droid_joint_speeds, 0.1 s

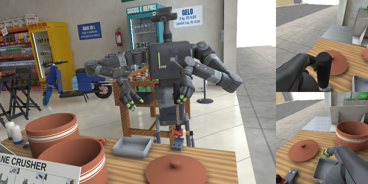R joints 69 71 -81 126 42 -42 101, 458 -190 218, 17 62 -76, 96 -26 0, 96, tips 15 -12 123, 23 106 124, 6 106 125, -10 40 67, -21 39 60. L joints 53 25 -55 119 22 -92 103, 487 19 243, 25 -53 -81, -90 -43 0, 46, tips 15 -13 125, 24 -78 126, 6 -71 126, -10 -40 66, -21 -39 60. Torso joints 351. Base. Camera 1494 -30 556, -96 -14 -25, -12 99 -10

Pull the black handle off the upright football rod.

[0.00, 0.00, 0.00, 0.00, 0.00, 0.00, 0.00, 0.00, 0.000, 0.000, 0.000, 0.000, 0.000, 0.000, 0.000, 0.000, 0.000, 0.000, 0.000, 0.000, 0.000, 0.000, 0.000, 0.00, 0.00, 0.00, 0.00, 0.00, 0.00, 0.00, 0.61, 0.000, -0.018, 0.000, 0.000, 0.017, 0.000, 0.000, 0.018, 0.000, 0.000, 0.000, 0.000, 0.000, 0.000, 0.000, 0.000, 0.000, 0.000, 0.00]
